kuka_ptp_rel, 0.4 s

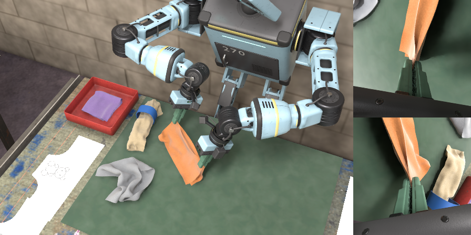R joints 123 29 -95 118 72 -100 39, 480 -130 935, 35 -25 -90, 68 -60 42, 3. L joints 120 23 -93 85 84 -64 -67, 618 36 933, 30 -30 -91, -69 59 -42, 3. Torso joints 392. Base. Camera 1406 369 2158, -58 -31 -75, -44 90 -3

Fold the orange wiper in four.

R: PTP_REL {A1 0.56, A2 -3.68, A3 -3.91, A4 1.95, A5 -1.52, A6 -0.17, A7 5.92}
R: GRIP(0.0)
L: PTP_REL {A1 -1.83, A2 4.84, A3 -0.82, A4 7.43, A5 -4.47, A6 3.72, A7 3.94}
L: GRIP(0.0)
SET_torso({t1 1.9})
